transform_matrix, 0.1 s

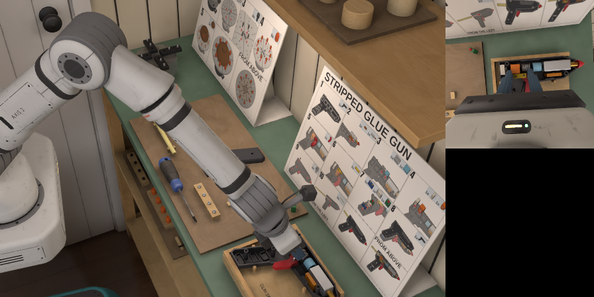R 625 -286 67, 45 8 -89, 17 -99 0, 33. Base. Camera 290 -936 1035, 20 69 -69, 96 -27 0
matrix: 0.877 0.167 0.450 0.625 0.149 -0.986 0.076 -0.286 0.457 0.000 -0.890 0.067; gripper: 0.033
base: 0.000 0.000 0.000

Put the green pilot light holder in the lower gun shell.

matrix: 0.875 0.180 0.449 0.625 0.160 -0.984 0.082 -0.285 0.457 0.000 -0.890 0.073; gripper: 0.043
